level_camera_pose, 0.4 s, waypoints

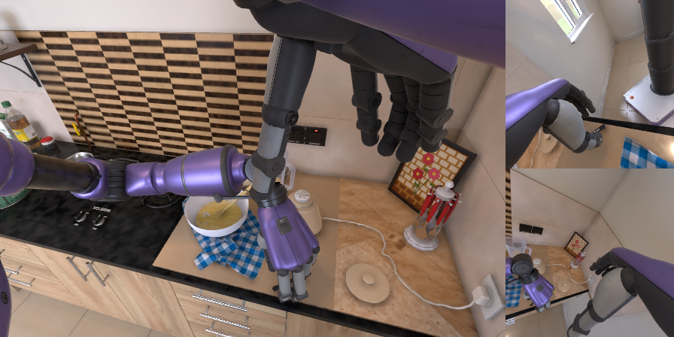R 88 225 299, 0 100 0, 87 0 49, 168, tips 26 -19 216, 37 182 218, 7 183 219, -22 184 213, -49 181 180. L 42 748 418, 1 100 0, -40 0 92, 63, tips 26 -37 218, 41 -126 220, 11 -126 220, -17 -70 115, -38 -68 104. Camera 823, -3 63 78, 100 5 0
R522556325500600500587500549168t500500500i500500500m500500500r500500500l500500500 L510687355501600500460500592063t500500500i500500500m500500500r500500500l500500500

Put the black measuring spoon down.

L506671350500600500461500592062
